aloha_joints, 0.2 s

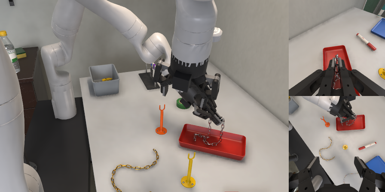R joints 6 5 -2 93 -20 74 53, 431 -176 307, 8 34 -94, 85 -52 -12, 85. L joints 60 40 43 113 -124 34 117, 599 -31 117, 60 -48 -64, -63 -78 0, 8. Camera 252 -683 636, 14 84 -53, 99 -16 0
[1.045, 0.694, 0.752, 1.967, -2.169, 0.587, 2.043, 0.09, 0.105, 0.094, -0.035, 1.631, -0.342, 1.299, 0.932, 1.00]

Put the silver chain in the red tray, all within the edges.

[1.031, 0.792, 0.750, 1.924, -2.241, 0.634, 2.066, 0.00, 0.105, 0.094, -0.035, 1.630, -0.342, 1.300, 0.933, 1.00]
